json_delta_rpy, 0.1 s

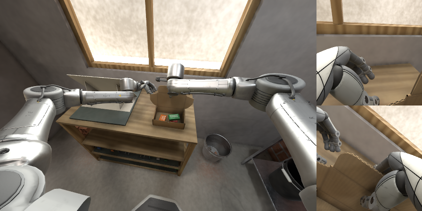R 713 34 969, -1 0 -100, 100 0 -1, 15, tips 16 36 134, 25 66 135, 7 66 135, -11 66 132. L 769 159 929, 14 -63 -76, -99 -10 -11, 35, tips 14 -25 134, 25 -76 136, 6 -76 135, -11 -77 131. Base. Head 10 43. Camera 139 16 1398, 72 13 -68, 18 -98 0

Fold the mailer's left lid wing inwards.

{"right": {"grip": 0.07, "thumb": {"thumb_x": 0.4, "thumb_y": 2.2, "thumb_z": 0.0}, "index": {"index_x": 0.0, "index_y": -2.5, "index_z": 0.1}, "middle": {"middle_x": 0.0, "middle_y": -2.5, "middle_z": 0.1}, "ring": {"ring_x": 0.0, "ring_y": -2.5, "ring_z": 0.0}}}
